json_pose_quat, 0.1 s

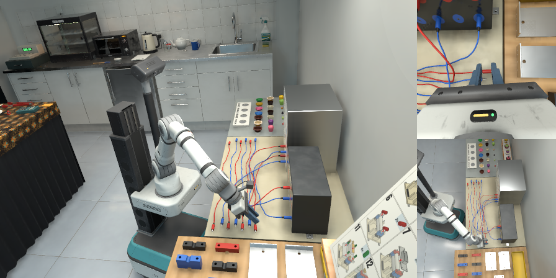R 682 -257 64, 53 23 -82, 39 -92 -1, 21. Base. Camera 998 -1059 909, -45 75 -49, 88 46 -11
{"arm": {"position": [0.682, -0.257, 0.064], "rotation": [0.063, -0.934, -0.187, -0.297], "gripper": 0.021}, "base": [0.000, 0.000, 0.000]}

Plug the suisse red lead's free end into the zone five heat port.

{"arm": {"position": [0.682, -0.255, 0.065], "rotation": [0.037, -0.948, -0.109, -0.297]}}
